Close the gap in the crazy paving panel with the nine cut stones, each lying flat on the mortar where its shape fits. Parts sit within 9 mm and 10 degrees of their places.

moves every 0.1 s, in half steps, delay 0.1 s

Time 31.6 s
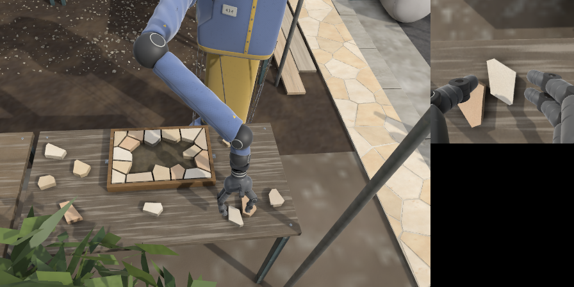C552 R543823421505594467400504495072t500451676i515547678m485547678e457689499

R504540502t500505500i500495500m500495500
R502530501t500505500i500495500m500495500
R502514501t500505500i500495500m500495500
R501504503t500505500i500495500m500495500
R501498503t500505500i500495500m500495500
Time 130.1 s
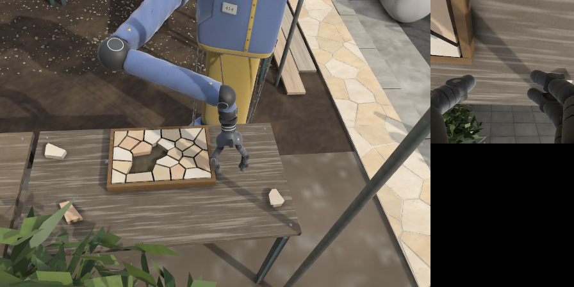C552 R539815465513590458598495519081t500447676i515552678m485552678e423707512

R603502458510486502500e591504461
R599506458519488506500e605492458
R596506459526488509500
R594506460532488512500
R588510462533488514500
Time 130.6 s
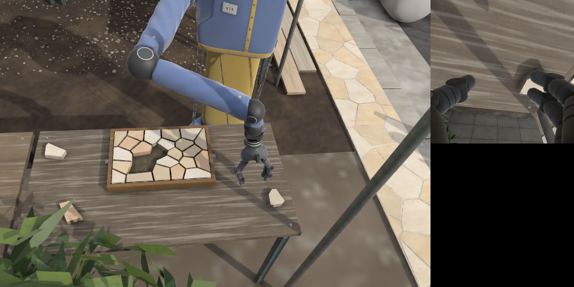C552 R565817454512596475595495530081t500447676i515552678m485552678e450707501

R581512465529490515500e651516478
R580516467524490515500
R573522473519490512500e648504495
R567528477511492509500e638480499
R547530481504494506500e603480503
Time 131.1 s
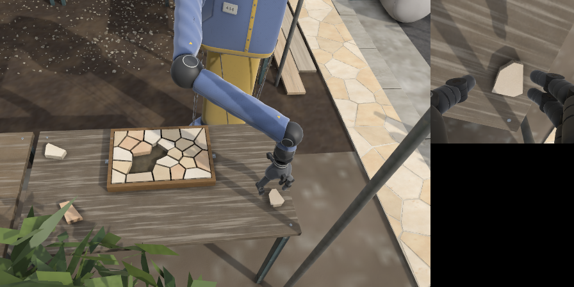C552 R584822446502600499592498538081t500447676i515552678m485552678e488708497

R526528490e559498504
R506520496
R499510502
R499500502500500500500
hold
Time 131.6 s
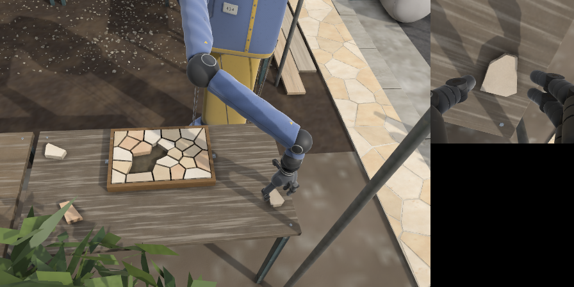C552 R589828444500600500592500540081t500447676i515552678m485552678e502706497

hold
hold
hold
hold
R497498501
hold
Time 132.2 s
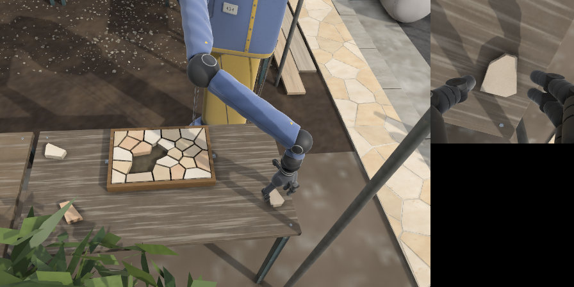C552 R589828444500600500592500540081t500447676i515552678m485552678e502706497

hold
hold
R500510500500490500500t500504500i500496500m500496500
R497524497500480500500t500505500i500495500m500495500
R497528497500484500500t500505500i500495500m500495500
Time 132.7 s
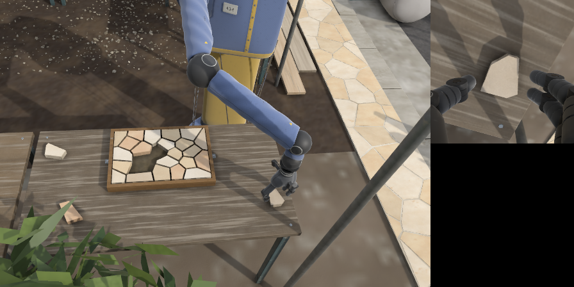C552 R589830444500600500590500544078t500449676i515550678m485550678e502707497

R498520499t500505500i500495500m500495500
R501512503t500505500i500495500m500495500
Rt500505500i500495500m500495500
Rt500505500i500495500m500495500
Rt500505500i500495500m500495500
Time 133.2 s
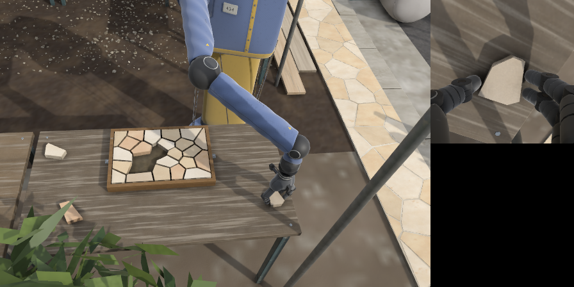C552 R589834443500600500588500548063t500457676i515543678m485543678e503709498

Rt500505500i500495500m500495500
Rt500499500i500499500m500500501
Rt500507499i500495499m500495499
Rt500515497i500489498m500489498
Rt500521495i500485497m500484497
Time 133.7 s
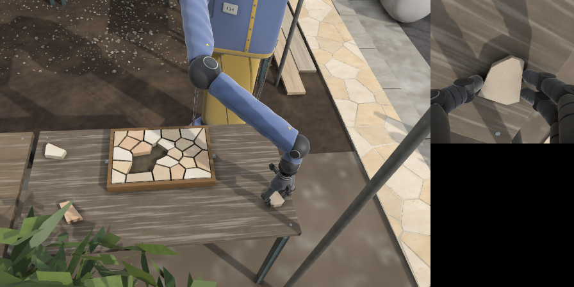C552 R589834443500600500588500548056t500460677i515539678m485539678e503709498

Rm500485497
Rt500520495i500484497m500483497
hold
hold
R491474505
R481452509500498500500
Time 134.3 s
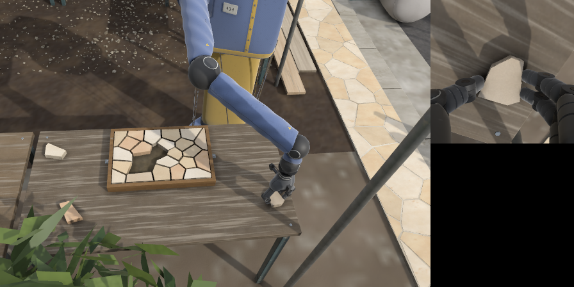C552 R589834443500600500588499548054t500462676i515538678m485539678e503709498

R451444518501496498500
R426450531503494499500e414450493
R401460538503492497500e393440495
R397466542503492497500e389448500
R390476544505492498500e383470508
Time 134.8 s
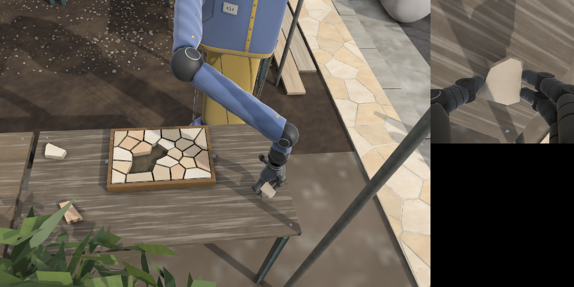C552 R574823449502600501585498552053t500462676i515537678m485539678e484698496

R392478543505490498500e385482513
R392482543506490496500
R392484543506492496500
R390488544505492498500e390486528
R392486543505492498500
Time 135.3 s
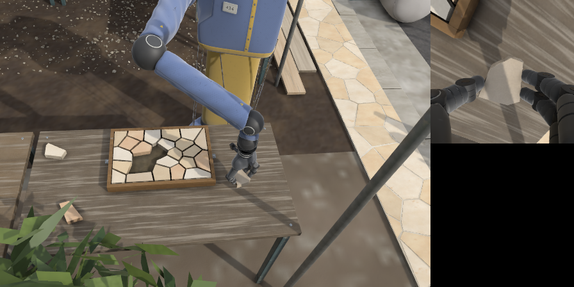C552 R549819458504600504581494558053t500462676i515537678m485539678e452692500

R392488543505492498500
R392490543505490498500e402486540
R390492544505490498500e402482545
R394492543503492497500
R392492543503492497500
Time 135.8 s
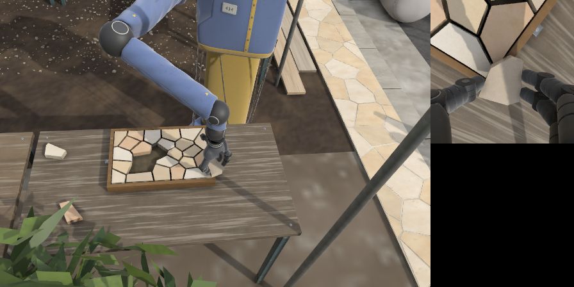C552 R517816470507599508576490564053t500462676i515537678m485538678e425687510

R394494543503492497500
R392494543505492498500e413492560
R395494542505492498500e413504565
R393494541503490497500
R392498543503490497500
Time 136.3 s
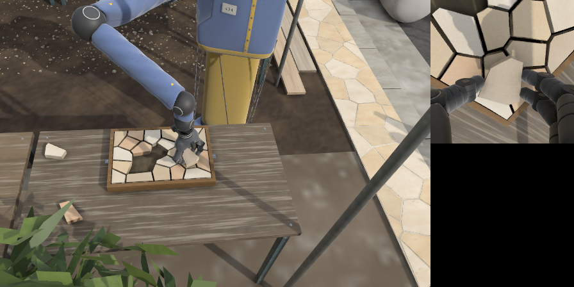C552 R489816481509599511571486569053t500462676i515537678m485538678e399686526

R395500542503492497500
R397500542503492497500e432494571
R408500536503492499500
R427502527503494499500
R452510521
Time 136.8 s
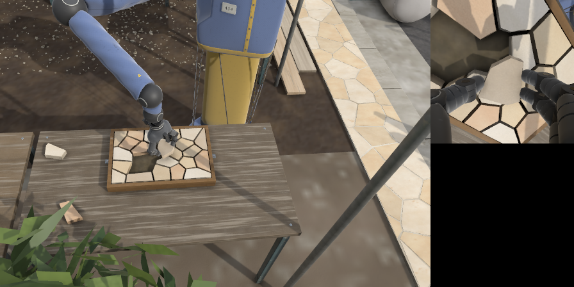C552 R463816491512598514565482574053t500462676i515537678m485538678e380685545

R474510510
R491506505
R499500502
hold
hold
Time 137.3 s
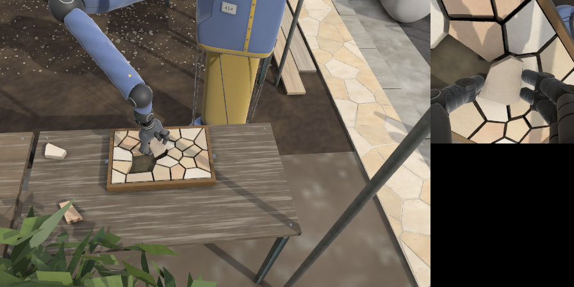C552 R454819494512598515563481575053t500462676i515537678m485538678e376687550

hold
hold
R506496502
R506494501
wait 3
R503498503
R503500503498500499500
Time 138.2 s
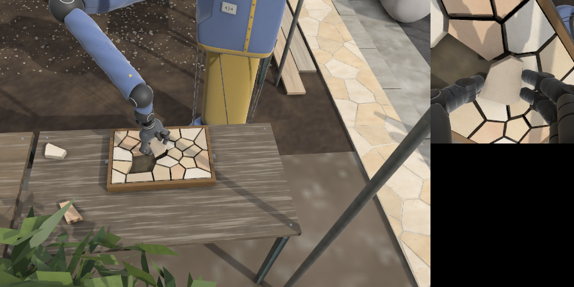C552 R454819494511598515563481575053t500462676i515537678m485538678e376687550

R503504503
R503506503
R504508502500502500500
R502508501
R502508501
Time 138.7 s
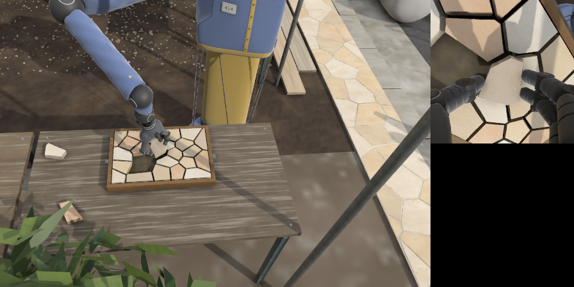C552 R455821495512598515563481575053t500462676i515537678m485538678e376688550

R501506503
R501506503
R502506501
R504508502
R504508502
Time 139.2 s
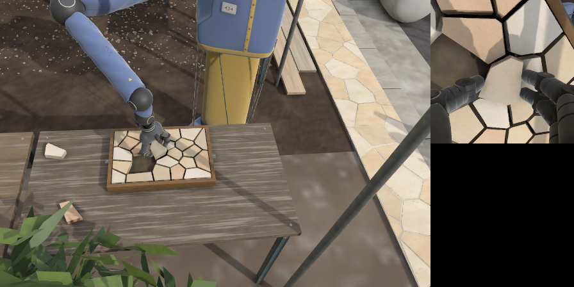C552 R454824494512598515564481575053t500462676i515537678m485538678e376690549

R502506501
R502504501
hold
R501500503
R501500503
